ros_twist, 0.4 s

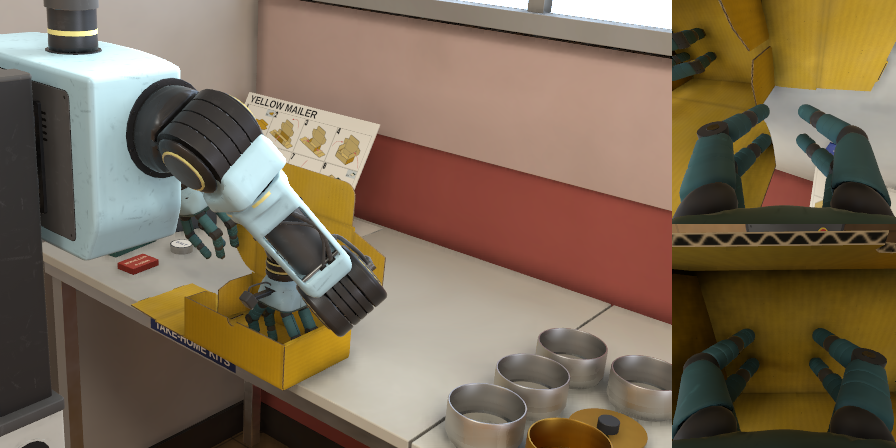R 391 -56 797, 0 0 -100, 1 100 0, 59, tips 19 -37 131, 19 37 131, -19 37 131, -19 -37 131. L 449 165 899, 31 -35 -88, 13 94 -32, 29, tips 19 22 131, 19 -23 131, -19 -22 131, -19 22 131. Base. Camera -592 -978 1520, 72 60 -35, 65 -76 6

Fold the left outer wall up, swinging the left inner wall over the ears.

right_twist: {linear: {x: 0.001, y: 0.000, z: 0.000}, angular: {x: 0.00, y: 0.00, z: 0.00}}
right_gripper: {position: 0.058}
right_thumb: {thumb_x: 0.000, thumb_y: 0.000, thumb_z: 0.000}
right_index: {index_x: 0.000, index_y: 0.000, index_z: 0.000}
right_middle: {middle_x: 0.000, middle_y: 0.000, middle_z: 0.000}
right_ring: {ring_x: 0.000, ring_y: 0.000, ring_z: 0.000}
left_twist: {linear: {x: -0.040, y: 0.026, z: -0.010}, angular: {x: 0.04, y: 0.32, z: 0.01}}
left_gripper: {position: 0.028}
left_thumb: {thumb_x: 0.000, thumb_y: 0.000, thumb_z: 0.000}
left_index: {index_x: 0.000, index_y: 0.000, index_z: 0.000}
left_middle: {middle_x: 0.000, middle_y: 0.000, middle_z: 0.000}
left_ring: {ring_x: 0.000, ring_y: 0.000, ring_z: 0.000}
cmd_vel: {linear: {x: 0.000, y: 0.000}, angular: {z: 0.000}}
